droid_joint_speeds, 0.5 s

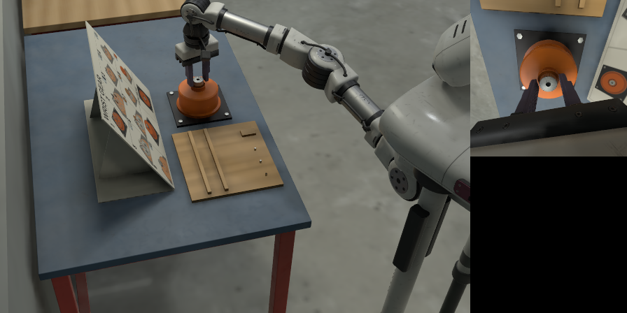R joints 11 102 -87 42 -83 101 -141, 908 124 100, 0 0 -100, 13 99 0, 38. Torso joints 552. Base. Camera -318 1001 1208, 56 -47 -68, -63 -78 2

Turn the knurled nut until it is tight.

[0.01, 0.00, 0.00, 0.01, 0.00, 0.00, -0.30, 0.84, 0.000, 0.000, 0.000, 0.000]
